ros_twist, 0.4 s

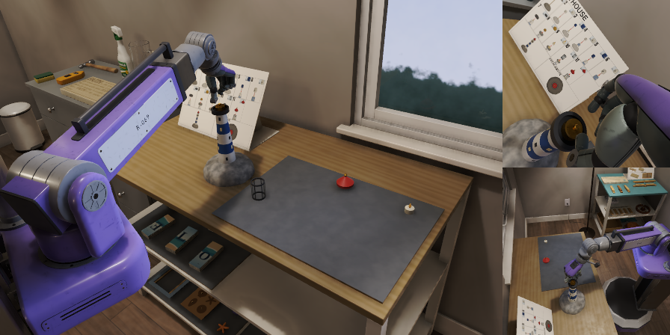R 584 326 1079, 0 0 -100, 79 62 0, 16, tips 17 23 104, 18 72 106, 6 36 86, -8 31 77, -18 32 69. Camera 23 -703 1565, 45 71 -54, 81 -58 -9

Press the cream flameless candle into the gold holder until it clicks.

twist: {linear: {x: 0.000, y: 0.000, z: 0.000}, angular: {x: 0.00, y: 0.00, z: 0.00}}
gripper: {position: 0.069}
thumb: {thumb_x: 0.000, thumb_y: -0.064, thumb_z: 0.043}
index: {index_x: 0.009, index_y: 0.070, index_z: 0.035}
middle: {middle_x: -0.003, middle_y: 0.127, middle_z: 0.092}
ring: {ring_x: 0.000, ring_y: 0.000, ring_z: 0.000}
little: {little_x: 0.000, little_y: 0.000, little_z: 0.000}
